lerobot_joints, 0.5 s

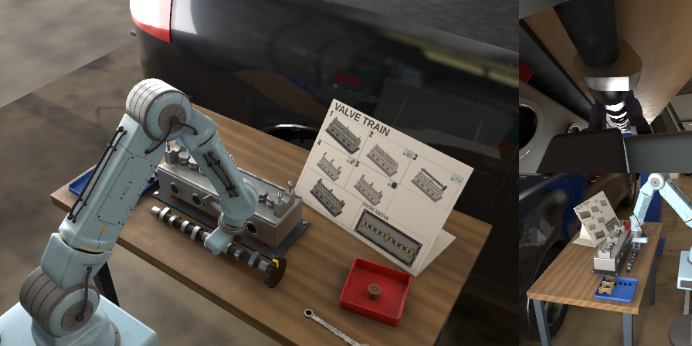R joints 7 39 -11 121 34 39 24, 476 -68 25, 1 27 -96, -100 1 0, 22. Torso joints 493. Base. Camera -224 -666 1030, 63 44 -64, 57 -82 0
{"j1.pos": 7.3, "j2.pos": 38.8, "j3.pos": -11.4, "j4.pos": 121.0, "j5.pos": 34.2, "j6.pos": 38.6, "j7.pos": 24.2, "grip.pos": 30, "t1.pos": 493.1, "forward.pos": 0.0, "left.pos": 0.0, "turn_left.pos": 0.0}

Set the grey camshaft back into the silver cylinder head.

{"j1.pos": 5.8, "j2.pos": 35.1, "j3.pos": -13.6, "j4.pos": 120.7, "j5.pos": 29.9, "j6.pos": 43.0, "j7.pos": 26.6, "grip.pos": 1, "t1.pos": 493.5, "forward.pos": 0.0, "left.pos": -0.1, "turn_left.pos": 0.0}
